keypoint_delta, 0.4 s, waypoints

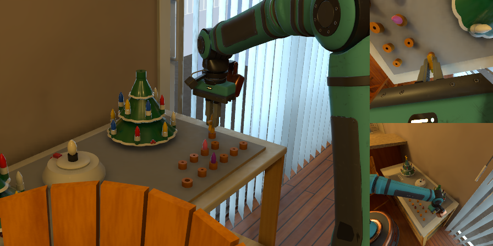R 87 555 1284, 0 100 0, -79 0 61, 9. Camera 613, 1 40 92, 100 -2 0

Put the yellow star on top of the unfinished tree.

R498473501497500502504500496
